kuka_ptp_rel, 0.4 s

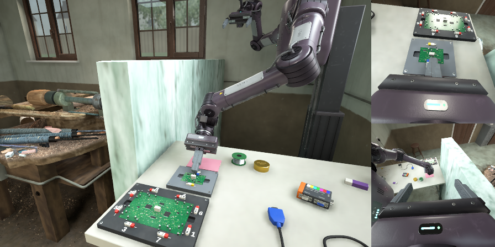R joints 68 60 -24 137 -66 27 -79, 353 -35 540, 15 86 -49, 99 -16 2, 110. L joints 10 57 -39 82 -45 -82 -15, 387 559 29, 0 81 -59, 100 0 0, 0. Torso joints 804. Camera 230 1106 375, 31 -90 -32, -94 -33 0

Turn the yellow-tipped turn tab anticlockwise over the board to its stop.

R: PTP_REL {A1 0.17, A2 -0.24, A3 -0.34, A4 -0.25, A5 -0.14, A6 -0.23, A7 -0.15}
L: PTP_REL {A1 -1.97, A2 2.55, A3 4.01, A4 1.10, A5 -2.49, A6 2.39, A7 -0.27}
